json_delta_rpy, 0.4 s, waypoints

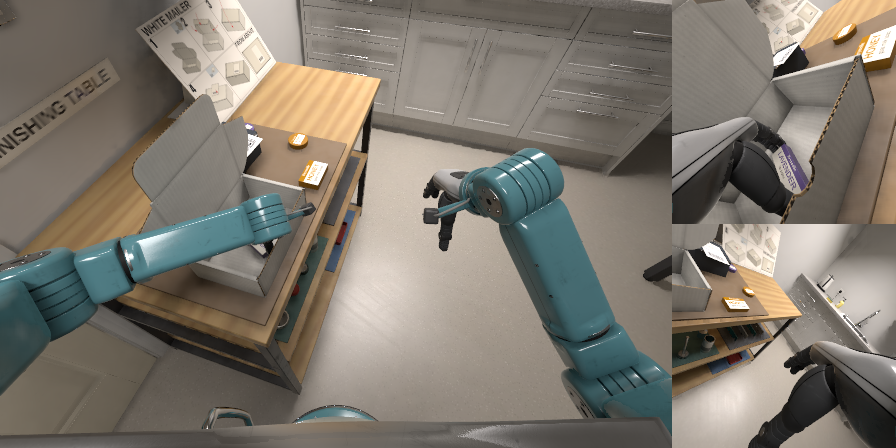R 460 -195 953, 0 0 -100, 100 0 0, 96, tips 15 -12 123, 21 106 124, 4 106 125. L 497 164 825, 0 0 -100, -71 -71 0, 84, tips 16 2 125, 21 -97 126, 4 -96 125. Base. Camera 123 -2 1407, 58 -1 -81, -2 -100 0

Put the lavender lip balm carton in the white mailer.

{"right": {"position": {"x": 0.3, "y": 0.2, "z": -0.2}}, "left": {"position": {"x": 0.1, "y": 0.2, "z": 11.2}, "rotation": {"roll": -0.1, "pitch": 0.1, "yaw": 0.0}, "grip": 0.92, "thumb": {"thumb_x": 0.0, "thumb_y": 2.2, "thumb_z": 0.0}, "index": {"index_x": -0.1, "index_y": -0.7, "index_z": 0.0}, "middle": {"middle_x": 0.0, "middle_y": -4.9, "middle_z": 0.0}}}
